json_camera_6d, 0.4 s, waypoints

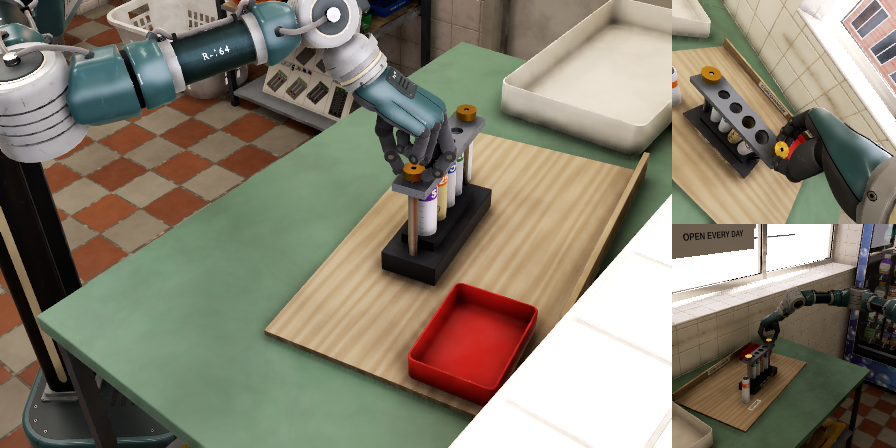R 95 -71 1004, 4 79 61, 97 12 -21, 20, tips 16 30 124, 23 65 125, 6 65 124, -10 41 58, -21 40 53. Base. Camera 748, -5 -79 -61
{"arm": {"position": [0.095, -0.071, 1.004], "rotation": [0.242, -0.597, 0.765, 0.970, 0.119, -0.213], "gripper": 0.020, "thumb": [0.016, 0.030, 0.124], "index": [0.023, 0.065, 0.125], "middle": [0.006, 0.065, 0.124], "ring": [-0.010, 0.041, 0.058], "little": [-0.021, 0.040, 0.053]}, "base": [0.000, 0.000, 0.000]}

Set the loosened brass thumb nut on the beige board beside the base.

{"arm": {"position": [0.096, -0.074, 1.003], "rotation": [-0.493, -0.517, 0.700, 0.869, -0.328, 0.371], "gripper": 0.005, "thumb": [0.016, 0.044, 0.119], "index": [0.022, 0.060, 0.123], "middle": [0.006, 0.058, 0.122], "ring": [-0.010, 0.041, 0.057], "little": [-0.021, 0.041, 0.051]}, "base": [0.000, 0.000, 0.000]}
